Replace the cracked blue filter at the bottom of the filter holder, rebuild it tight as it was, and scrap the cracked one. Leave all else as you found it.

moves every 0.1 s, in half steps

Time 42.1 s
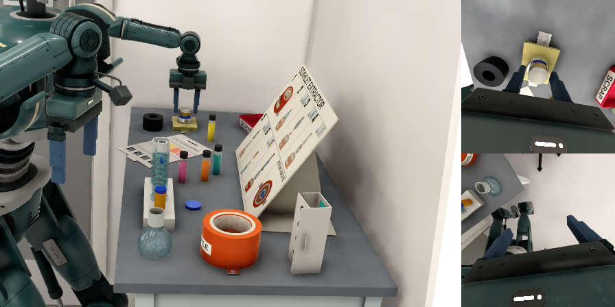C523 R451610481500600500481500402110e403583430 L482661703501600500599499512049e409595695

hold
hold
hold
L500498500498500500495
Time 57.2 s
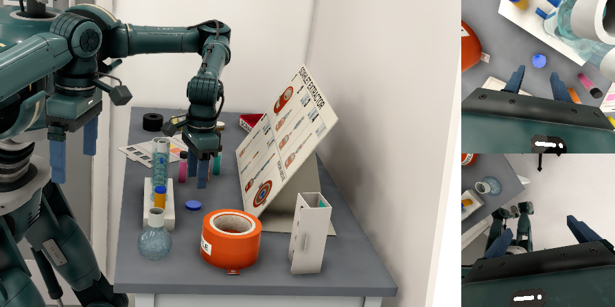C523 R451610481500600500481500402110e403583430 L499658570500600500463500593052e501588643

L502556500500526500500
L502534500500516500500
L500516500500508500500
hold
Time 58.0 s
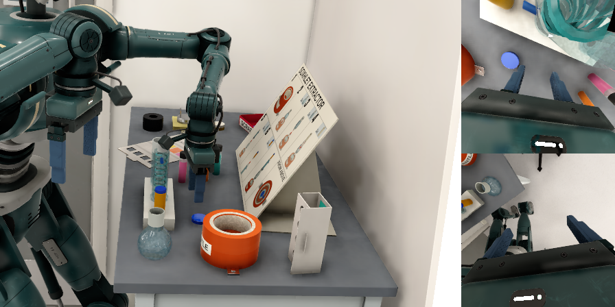C523 R451610481500600500481500402110e403583430 L499664570500600500473500596052e501592642

L508500463500492500500
L508500455500490500500
L507500457500490500500
L505500472
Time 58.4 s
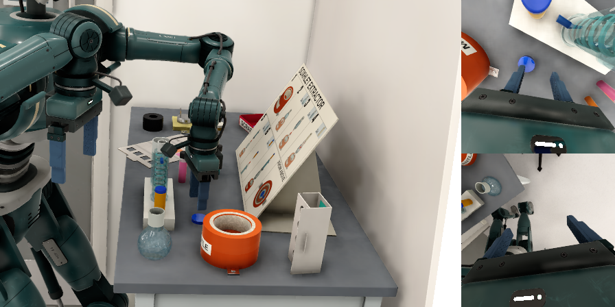C523 R451610481500600500481500402110e403583430 L501664560500600501466499594052e503593634

hold
hold
hold
L504500490498508500500
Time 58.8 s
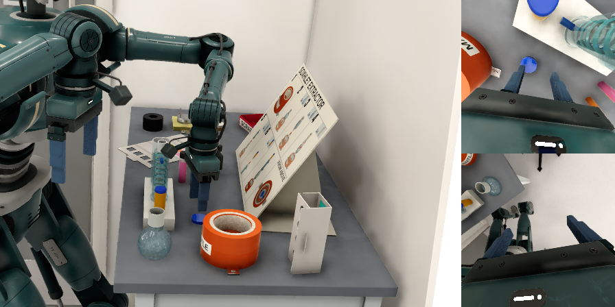C523 R451610481500600500481500402110e403583430 L501664560500600500467500594052e503593633

L507500481498516500500
L510500477500518500500
L508500479500516500500
L504500487500510500500
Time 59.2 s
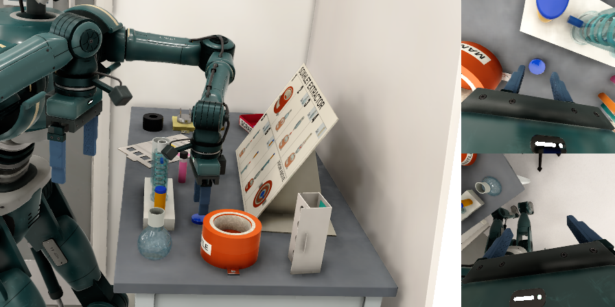C523 R451610481500600500481500402110e403583430 L503664555500600500479500598052e504594629

hold
hold
L500500500
L500502500500500500497
L500516500
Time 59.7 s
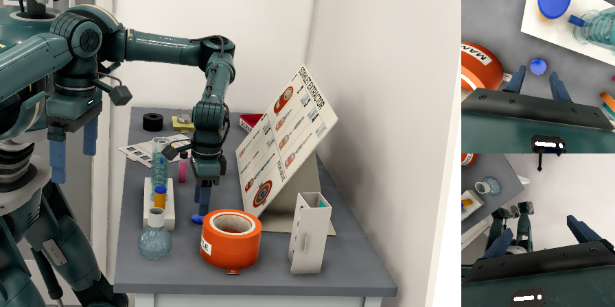C523 R451610481500600500481500402110e403583430 L503665555500600500479500598049e504594628

L500530500
L502532500
L502528500e500504498
L500516500e500498498
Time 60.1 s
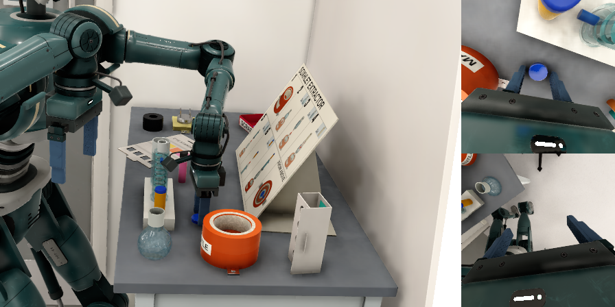C523 R451610481500600500481500402110e403583430 L503671555500600500480500598049e504597627

L500504500500500498500e500500500
hold
L498500500500500500485
hold
hold
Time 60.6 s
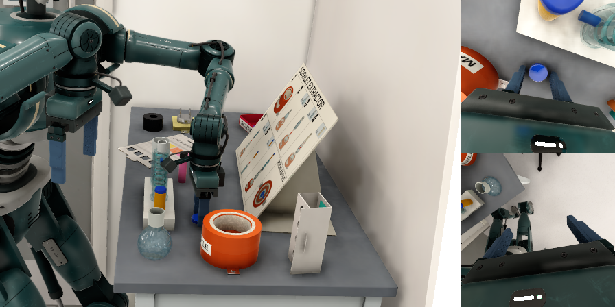C523 R451610481500600500481500402110e403583430 L503671555500600500479500598049e504597627

hold
hold
hold
hold
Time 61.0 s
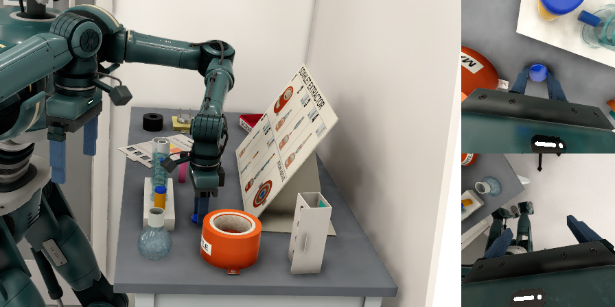C523 R451610481500600500481500402110e403583430 L503671555500600500480500598036e504597627

hold
hold
L500490500
L500482500
L502476500
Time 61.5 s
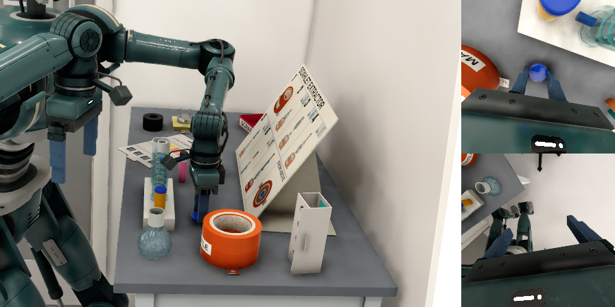C523 R451610481500600500481500402110e403583430 L503669555500600500479500598035e504596627

L500478500
L500486500
hold
hold
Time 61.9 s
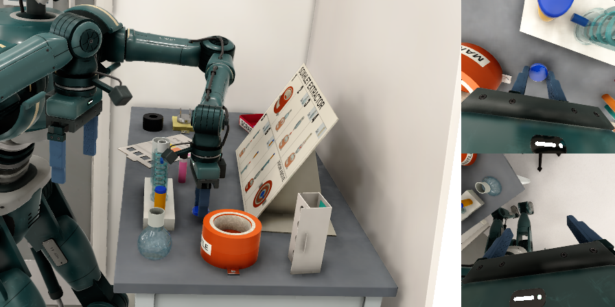C523 R451610481500600500481500402110e403583430 L503666555500600500479500598035e504594628

hold
L500492500500494500500
L498482500500488500500
L498466500500478500500
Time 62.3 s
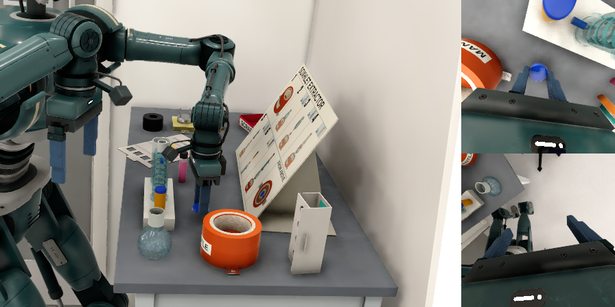C523 R451610481500600500481500402110e403583430 L503664555500600500473500596035e504593628

L500454500500468500500
L500450500500464500500
L500448500500464500500
L500448500500464500500
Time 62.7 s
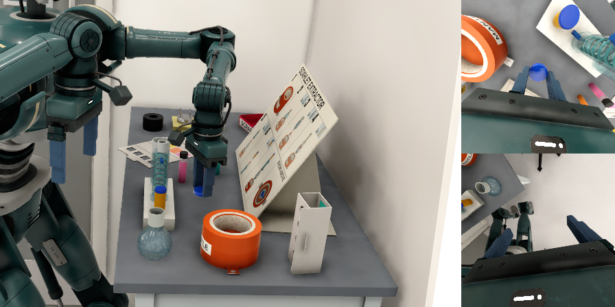C523 R451610481500600500481500402110e403583430 L503652555501600500448500586035e504589629

L500450502500462500500
L498456510500462500500e496470510
L499464516500464502500
L500476526500464502500
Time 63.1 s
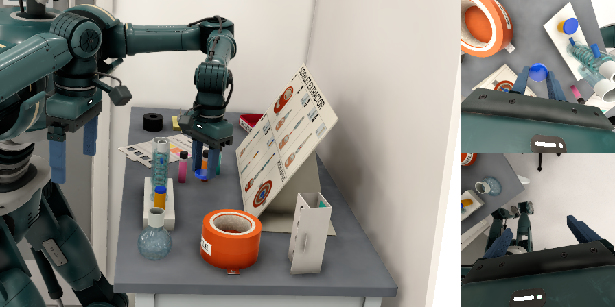C523 R451610481500600500481500402110e403583430 L503643558500600500426500568035e503583631

L500484535500464500500
L500490545500464500500
L502496549500464500500
L501500551500464500500
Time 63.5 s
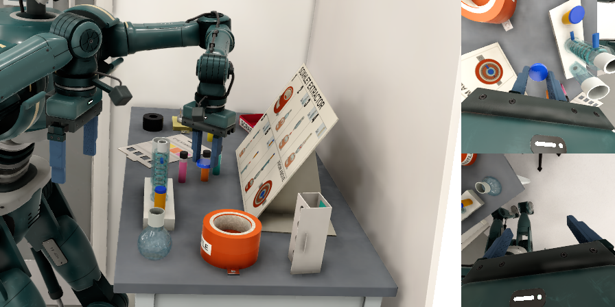C523 R451610481500600500481500402110e403583430 L503642567500600500411500545035e501582641

L501502553500462500500
L501502553500462500500
L501500553500464500500e479496549
L501500553500464500500e475492549
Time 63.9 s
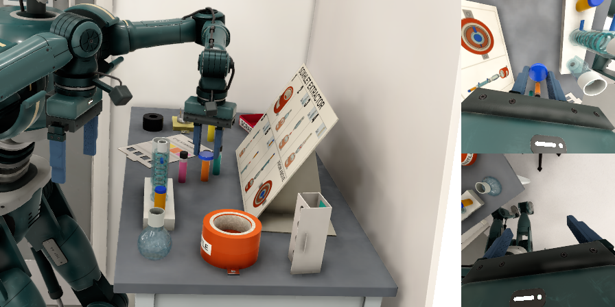C523 R451610481500600500481500402110e403583430 L503642579501600499402501518035e497582652

L501500551500464500500
L499500553502462500500
L501498553502462500500
L501500553500464500500
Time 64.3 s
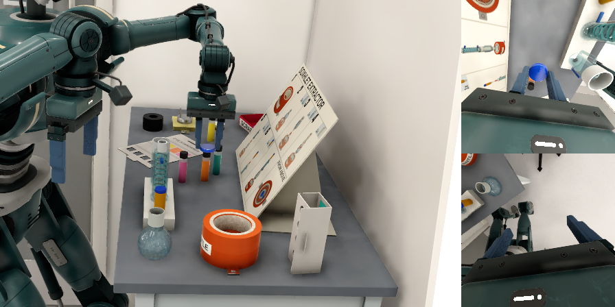C523 R451610481500600500481500402110e403583430 L503642591501600500401501489035e491582663

L501500553500464500500
L501500553500464500500
L499500553500462500500
L499500553500462500500
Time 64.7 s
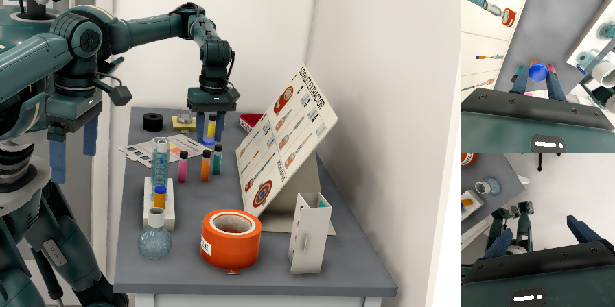C523 R451610481500600500481500402110e403583430 L503642602501600500408501461035e483583673

L499500553500464502500
L499500553500464502500
L497500550500464500500
L497500552500464500500
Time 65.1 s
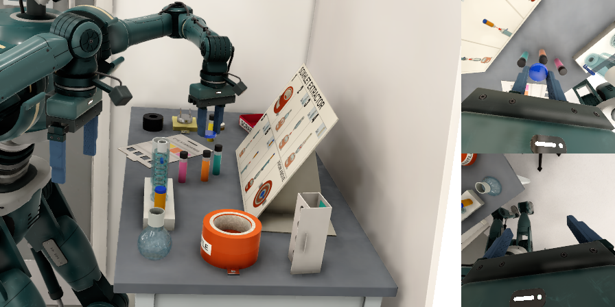C523 R451610481500600500481500402110e403583430 L503642613500600499422500438035e474585681

L495500552502464500500
L495502552502462500500e454502533
L493500552500462500500
L491500551500464500500
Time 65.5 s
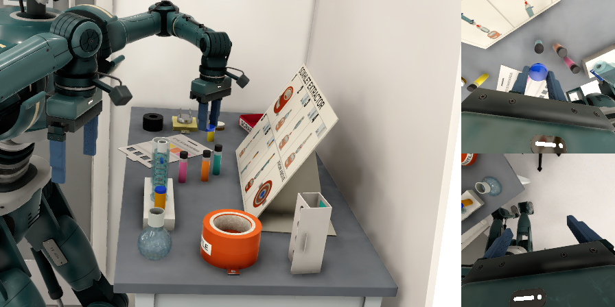C523 R451610481500600500481500402110e403583430 L502642625500600500443500418035e464587688

L489500551500464500500
L489500551500462500500
L489500551500464500500
L487502551500464500500
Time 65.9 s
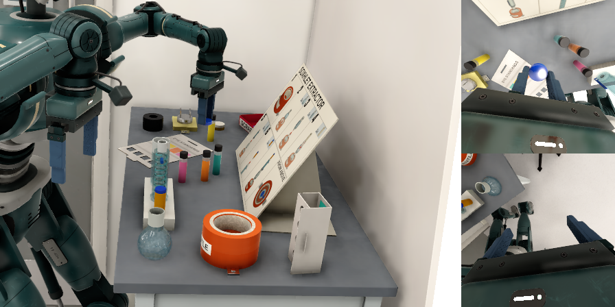C523 R451610481500600500481500402110e403583430 L499642636500600500467500405035e453589693

L487500551500462500500
L487500553500462500500
L487500553502464500500
L487500551502464500500
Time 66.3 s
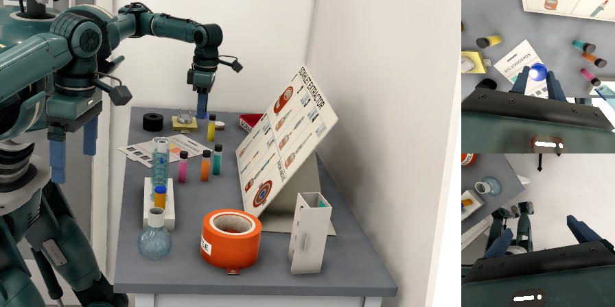C523 R451610481500600500481500402110e403583430 L496642647501600500496500400035e441592696

L487500551500462500500
L487500551500464500500
L487500551500464500500
L487500551500462500500
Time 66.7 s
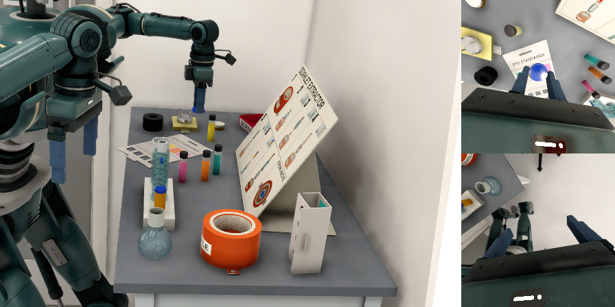C523 R451610481500600500481500402110e403583430 L494642658501600500524500403035e431594697

L487500551500462502500e459518501
L487500551500464502500e464518500
L488500549500464500500e466512498
L485502550500464500500e464506498
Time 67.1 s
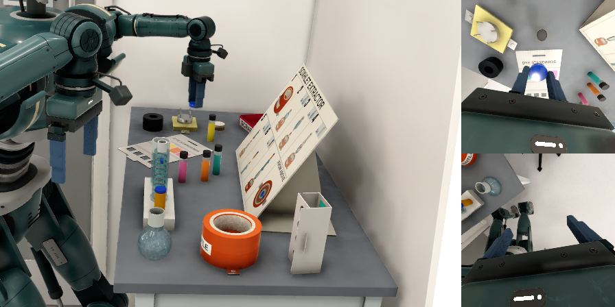C523 R451610481500600500481500402110e403583430 L491642669500600500550500413035e423597697

L487500551500464500500
L487500551500462500500
L487500551500464500500
L487500553500464500500
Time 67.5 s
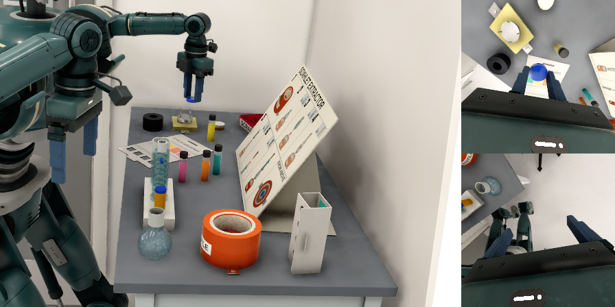C523 R451610481500600500481500402110e403583430 L488642681500600499572499430035e416598697

L487500551500464500500
L487500551502462500500
L487500551502462500500e487512496
L488500549500464500500e489512496
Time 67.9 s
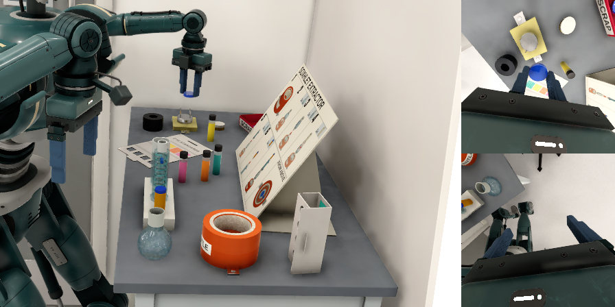C523 R451610481500600500481500402110e403583430 L485642692500600500589500454035e412599696

L488504549500464500500
L489508543500464500500
L492514535500464500500
L493526527500462500500
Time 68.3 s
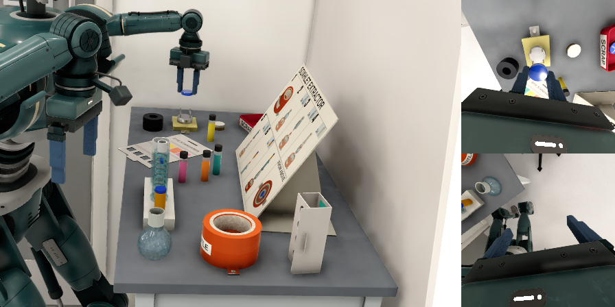C523 R451610481500600500481500402110e403583430 L483645701500600500598500480035e409599695

L495534517500462500500
L499542508500464500500
L500544502500466500500e498510498
L500536502500474500500
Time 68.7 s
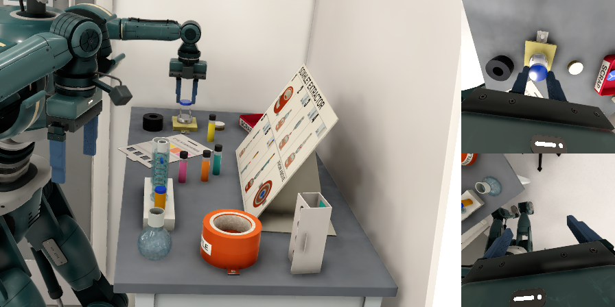C523 R451610481500600500481500402110e403583430 L482653702500600500600500507035e408600695

L500522500500484500500
L500512500500492500500
hold
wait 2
L500500498
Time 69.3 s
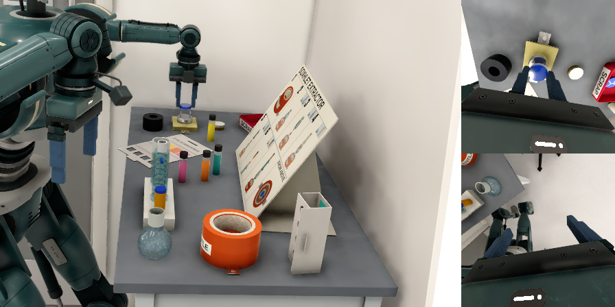C523 R451610481500600500481500402110e403583430 L482656703500600500599500512035e408601695

L503502496
L503506496
L502510498
L502512500
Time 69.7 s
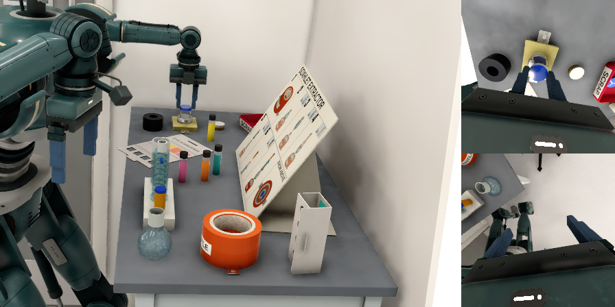C523 R451610481500600500481500402110e403583430 L483657702500600500599500512035e408600695

L500512500
L500510500
L500510500
L500512500
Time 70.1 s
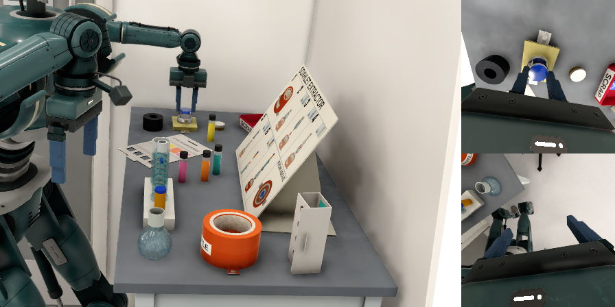C523 R451610481500600500481500402110e403583430 L483660702500600500599500512035e408600695

L500512500
L500510500
L500510500
L500510500
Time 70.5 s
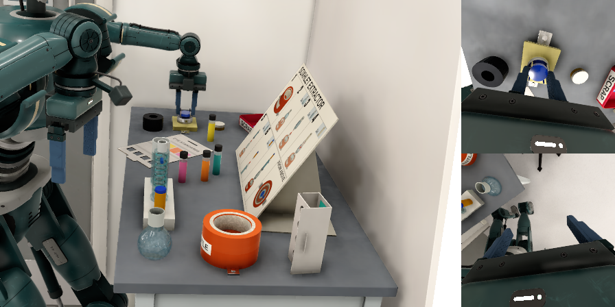C523 R451610481500600500481500402110e403583430 L483662702500600500599500512035e409600695

hold
hold
hold
L500500500500500500513
hold
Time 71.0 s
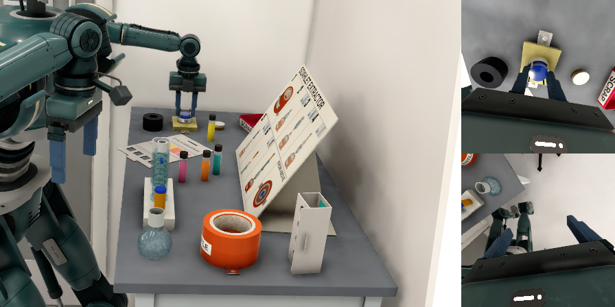C523 R451610481500600500481500402110e403583430 L483663702500600500599500512037e409600695

hold
hold
L500488500
L500466500
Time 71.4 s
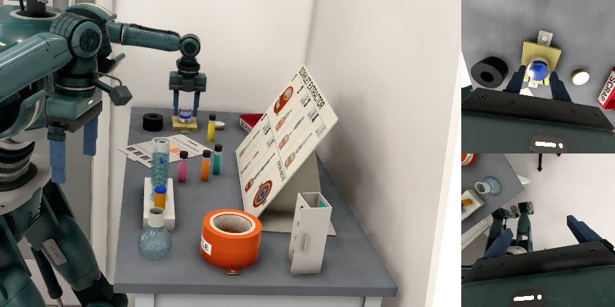C523 R451610481500600500481500402110e403583430 L483662702500600500599500512048e409600695

L516456501
L548466504e547498510
L576482507500500500503
L588494509
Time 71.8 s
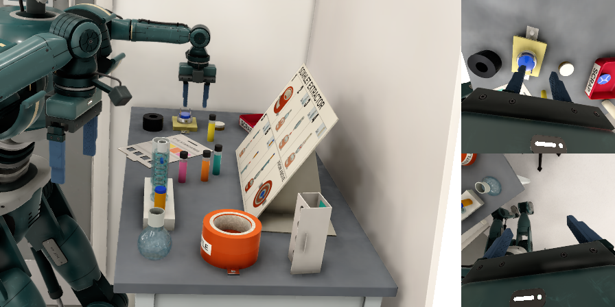C523 R451610481500600500481500402110e403583430 L492655703500600500599500512050e417599697

L588506509
L576526507
L556536505
L526534502
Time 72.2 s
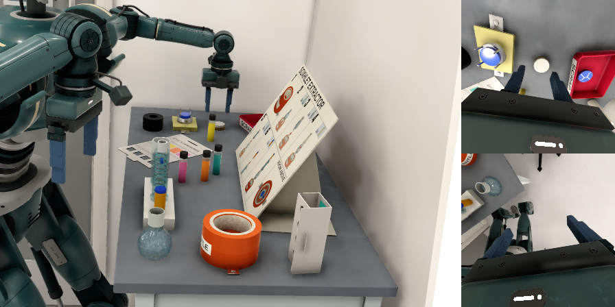C523 R451610481500600500481500402110e403583430 L508659705500600499599500512051e435594697

L508524501
L500512500
hold
hold
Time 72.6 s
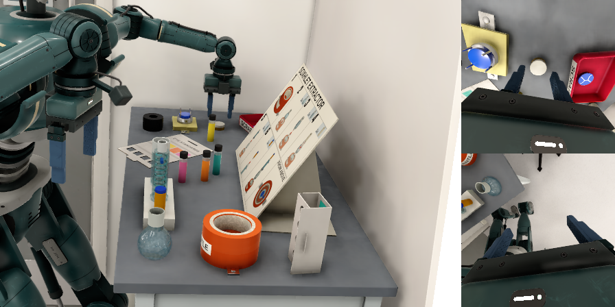C523 R451610481500600500481500402110e403583430 L509663705500600500599500512051e436594697

hold
L500512500500500500497
L502524498
L503530496
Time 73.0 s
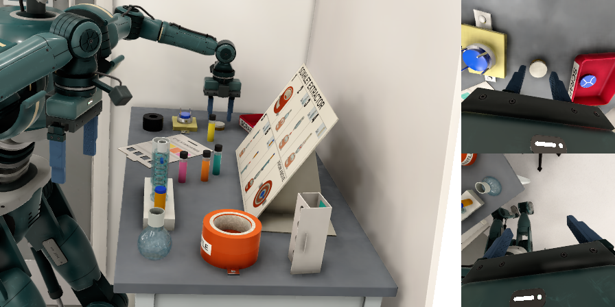C523 R451610481500600500481500402110e403583430 L509666704500600500599500512048e437594697

L502528498
L500526500
L500522500
L500512500
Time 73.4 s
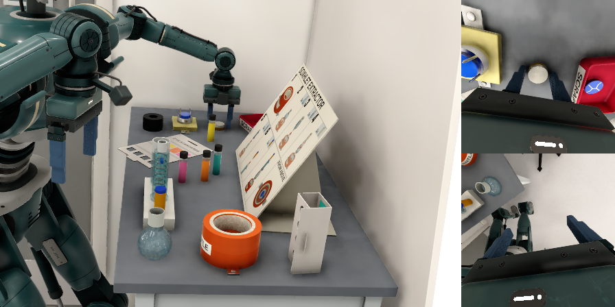C523 R451610481500600500481500402110e403583430 L509671704500600499599500512048e438593697

hold
hold
L500500500502500500485
hold
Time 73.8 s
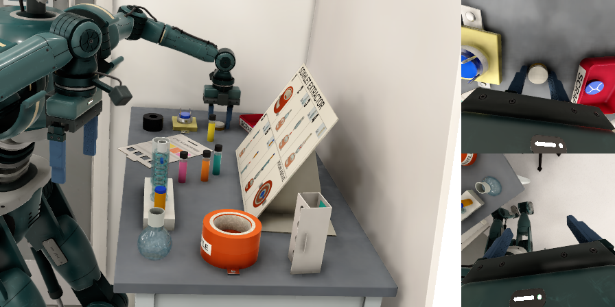C523 R451610481500600500481500402110e403583430 L509671704500600500599500512039e439593697

hold
hold
L500494500
L500482500500500500495
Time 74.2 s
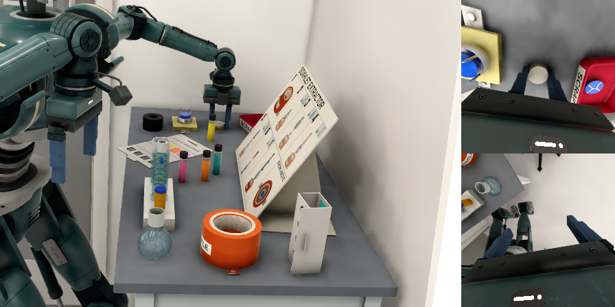C523 R451610481500600500481500402110e403583430 L509670704500600500599500512037e439593697

L498456500
L496426499e480512501
L474418498e461518503
L438438495498500500500e433522503
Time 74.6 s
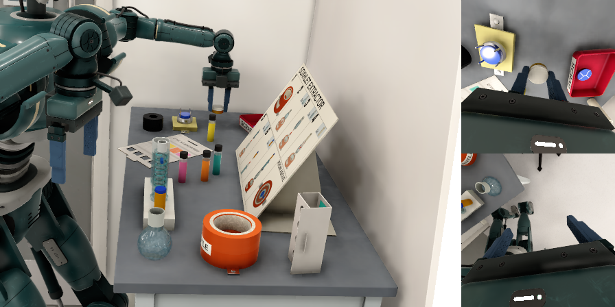C523 R451610481500600500481500402110e403583430 L505656704501600501599499512037e433596697

L405466496e409524499
L391490496
L408506494
L440516496500500502500
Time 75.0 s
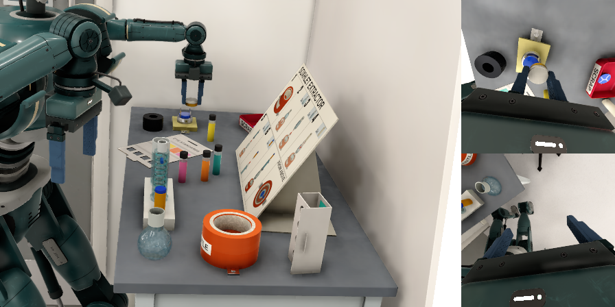C523 R451610481500600500481500402110e403583430 L485654703501600500599499512037e412600696

L468516499
L488508498
hold
hold
hold
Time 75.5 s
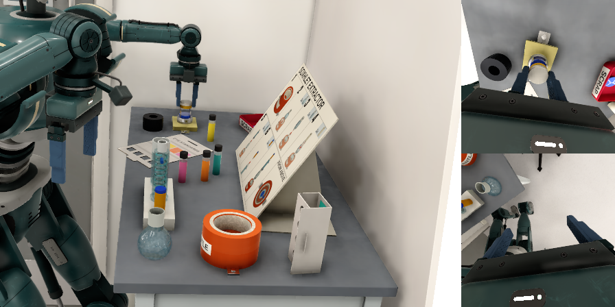C523 R451610481500600500481500402110e403583430 L483655702500600500599500512037e408601695

L500504500
L500508500
L500510498
L500510498
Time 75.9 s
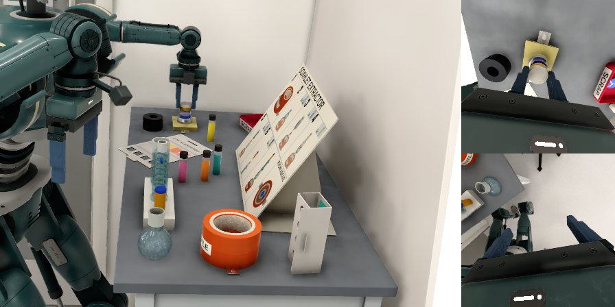C523 R451610481500600500481500402110e403583430 L482657702500600500599500512037e408601695

L500510500
L500512500
L500512500
L500510500
